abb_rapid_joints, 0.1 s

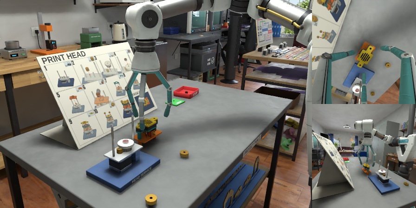R joints 119 11 -111 85 -65 77 60, 514 85 87, 0 0 -100, -99 -12 0, 102, tips 0 -38 199, 58 33 199, -58 33 200. Torso joints 277. Base. Camera -46 624 415, 65 -68 -34, -72 -69 0
MoveAbsJ [119.3,11.4,-111.4,85.5,-65.3,76.9,59.7], vmax, fine, tool0;
g_MoveTo 101.7;
Set_thumb [0.0,-38.3,199.3];
Set_index [57.8,33.4,199.1];
Set_middle [-57.8,33.5,199.5];
Set_torso [277.2];
Set_base [0.0,0.0,0.0];

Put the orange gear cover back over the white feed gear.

g_MoveTo 100.6;
Set_thumb [0.0,-34.3,199.3];
Set_index [58.2,33.5,199.1];
Set_middle [-57.8,33.3,199.5];
